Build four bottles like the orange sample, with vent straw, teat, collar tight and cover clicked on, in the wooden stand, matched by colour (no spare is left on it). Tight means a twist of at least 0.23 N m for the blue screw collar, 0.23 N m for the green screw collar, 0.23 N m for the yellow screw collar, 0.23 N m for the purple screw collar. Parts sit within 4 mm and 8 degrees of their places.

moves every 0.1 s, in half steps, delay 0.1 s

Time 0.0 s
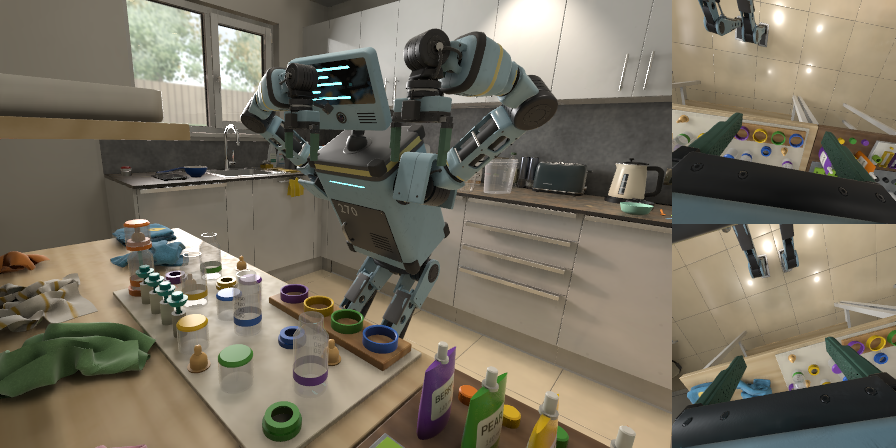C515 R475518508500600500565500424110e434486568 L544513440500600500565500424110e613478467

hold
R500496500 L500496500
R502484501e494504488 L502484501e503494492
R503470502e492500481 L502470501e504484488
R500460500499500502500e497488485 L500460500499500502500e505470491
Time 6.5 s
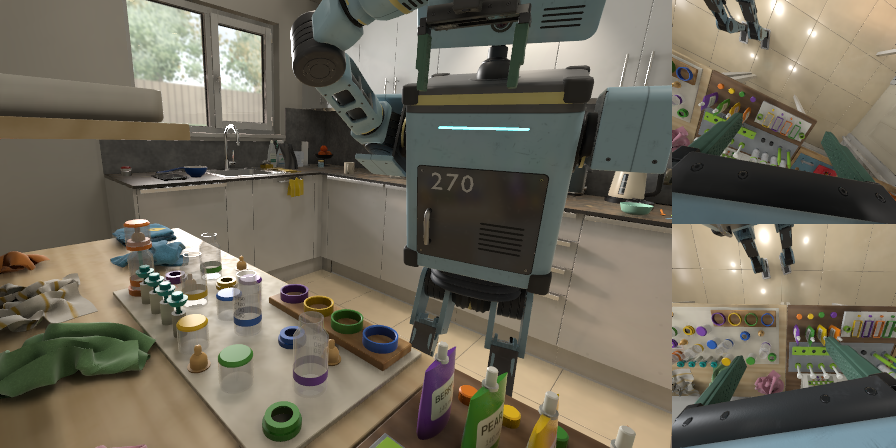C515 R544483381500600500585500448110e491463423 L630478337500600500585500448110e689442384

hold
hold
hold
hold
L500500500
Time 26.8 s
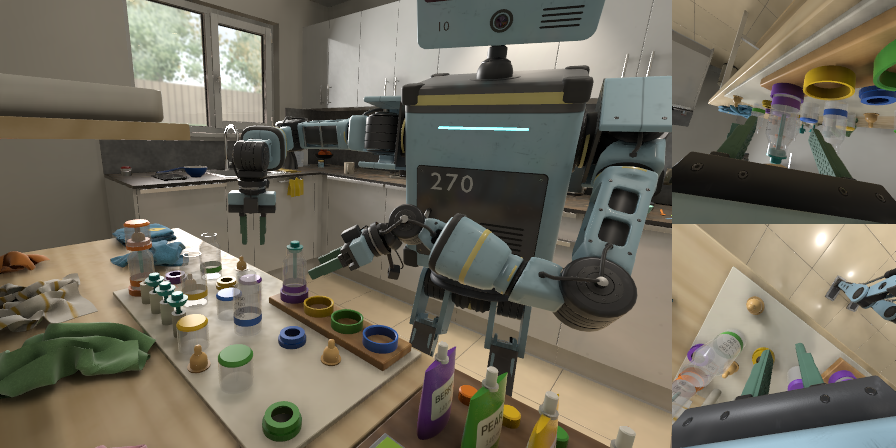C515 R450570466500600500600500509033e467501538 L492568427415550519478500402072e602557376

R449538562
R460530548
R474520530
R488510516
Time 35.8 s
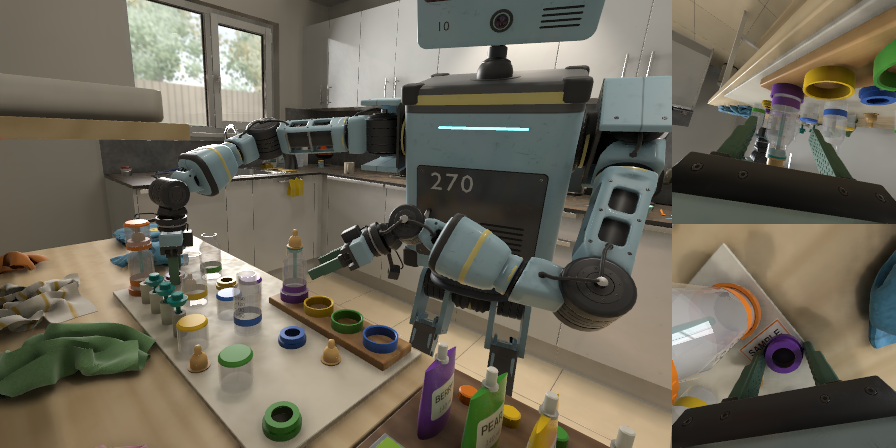C515 R403592457500600500469500595050e452504507 L492568427415550519478500402072e602557376

hold
hold
R500500500500500500494
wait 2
R500484500
R501462498
R507436498499496502500
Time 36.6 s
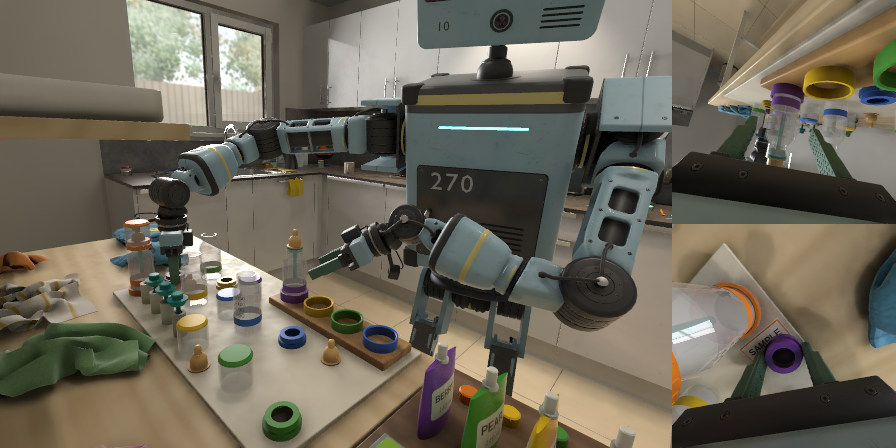C515 R403590457500600500468500595049e452504507 L492568427415550519478500402072e602557376

R517416495500492500500
R530406491500488500500
R541408486501482498500 L497502500
R552418482501476498500 L485506503
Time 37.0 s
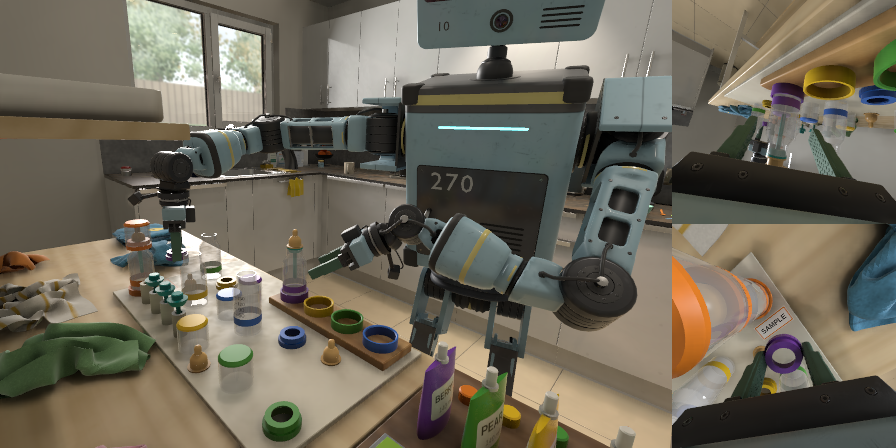C515 R407573456499600499463500593049e454500514 L492568427415550519478500402072e602557376

R561432477501472498500 L468512508
R571452474500468500500 L453522511
R578472472500466500500 L447528512
R579480470501466498500 L454528510
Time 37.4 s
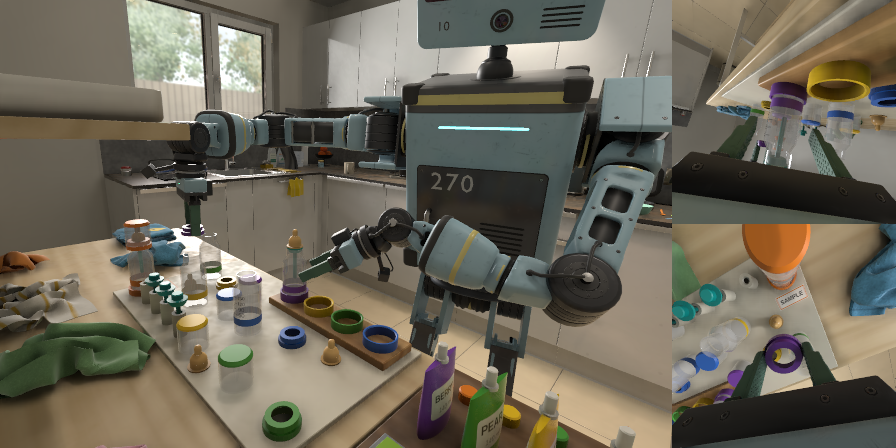C515 R420558451499600500445500583049e456499519 L486571428415550519478500402072e597557379

R579480470501464498500 L467520507500500500468e476492517
R582482470501464498500 L485510503e488494506
R582480470500464500500
R581480472501464498500
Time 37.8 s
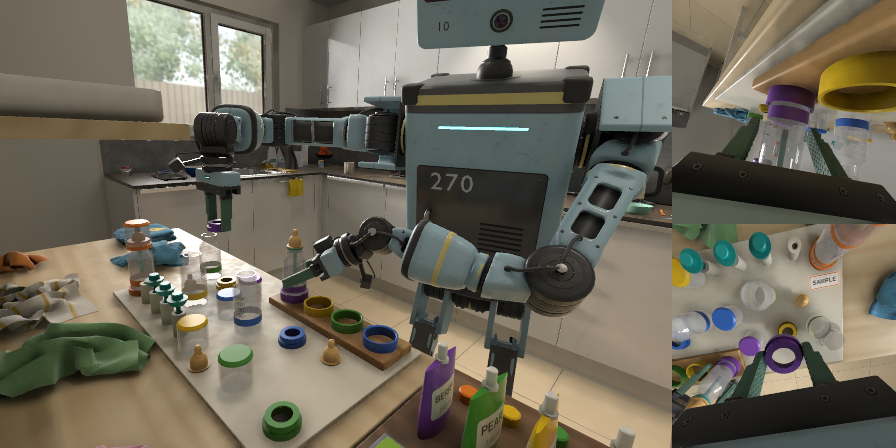C515 R438554445499600500424499566049e456498519 L478575430415550519478500402058e592555384

R579480470500464497500 L500500500
R580482469500464497500e488488476
R581482472500466500500e489484469
R579480470500466500500
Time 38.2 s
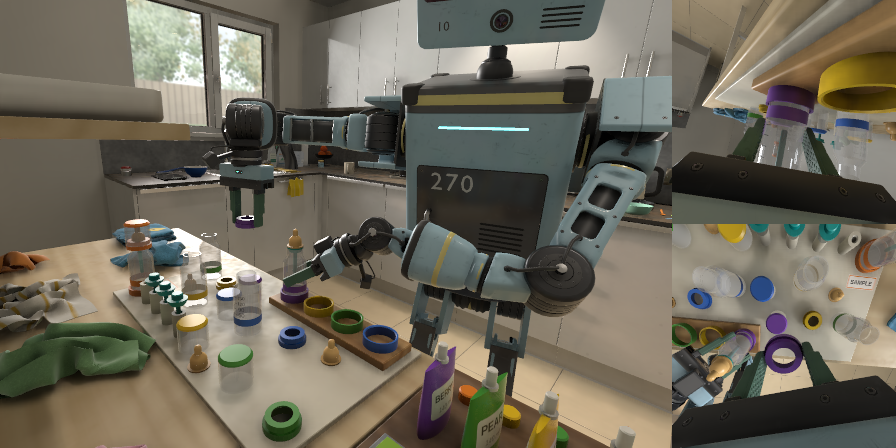C515 R456550439500600500409500542049e454497515 L478575430415550519478500402051e592555384

R578484472501466498500
R575490472501466498500
R570496476498470499500
R552504482498478499500
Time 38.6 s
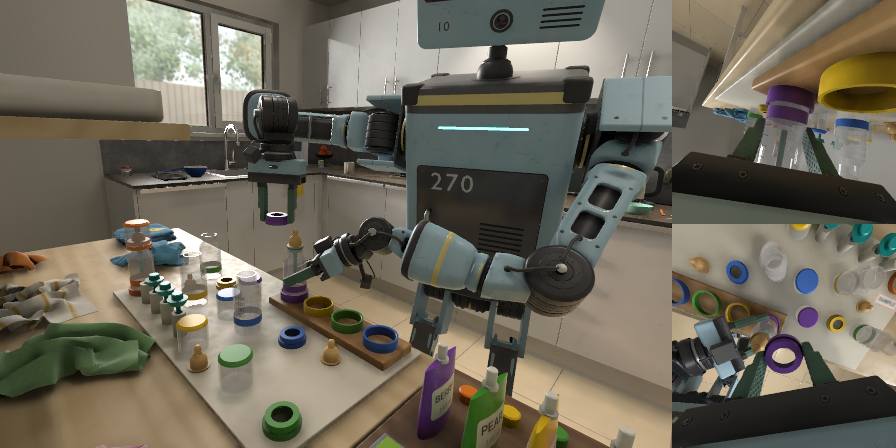C515 R473546433499600500401499517049e451494506 L478575430415550519478500402051e592555384

R533508487500486500500
R515506494500492500500
hold
hold
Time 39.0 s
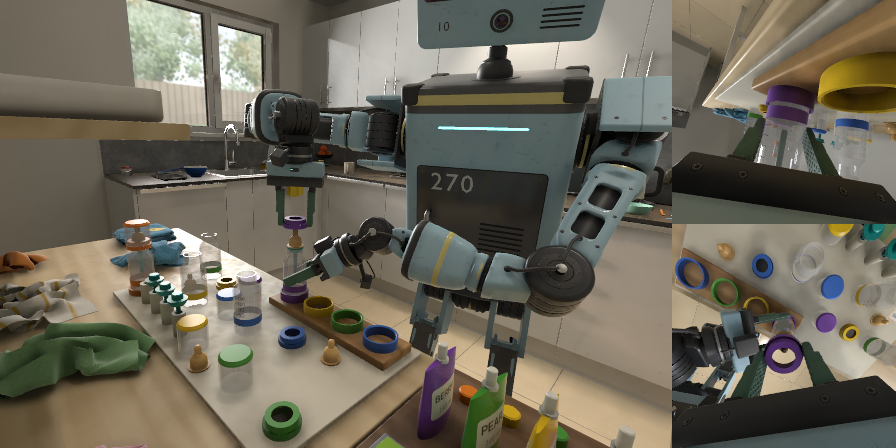C515 R481547430499600500400499505049e450493500 L478575430415550519478500402051e592555384

R499502502501496498500
R499504502501488498500
R499508502500478500500
R499512502500472500500
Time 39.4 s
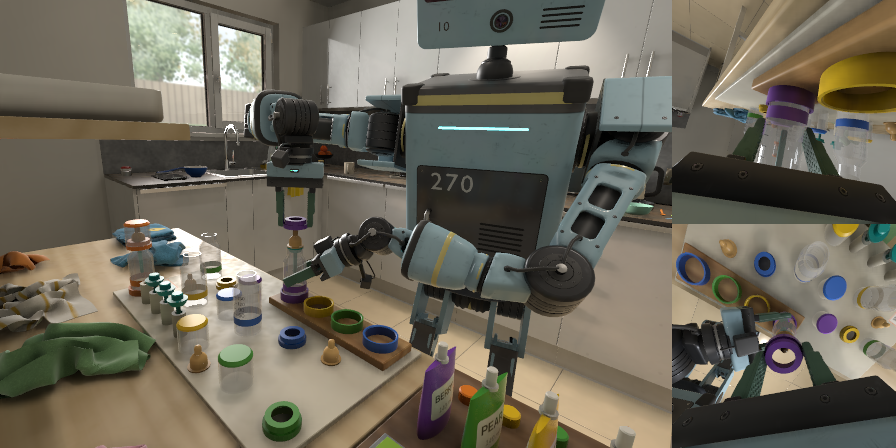C515 R481547430500600500400500500049e450494500 L478575430415550519478500402051e592555384

R499520502500470500500
R499530502500474500500
R500540500500486500500
R500544500500496500500
